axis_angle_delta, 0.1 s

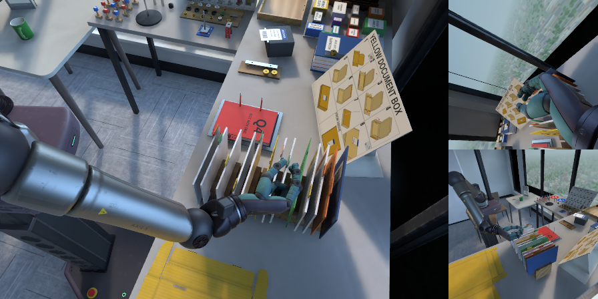R 700 -14 327, 41 91 7, 89 -38 -25, 9, tips 15 35 125, 24 59 125, 6 59 125, -10 40 66, -21 39 59. Base. Camera 589 -329 882, -4 54 -84, 100 5 -2

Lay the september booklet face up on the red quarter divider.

position: 2.9 -6.3 -3.4; rotation: -0.84 -0.49 0.23 12.8; gripper: 0.9; thumb: 0.0 0.0 0.0; index: -0.1 0.1 0.0; middle: 0.0 0.0 0.0; ring: 0.0 0.0 -0.1; little: 0.0 0.0 0.0
base: 0.0 0.0 0.0
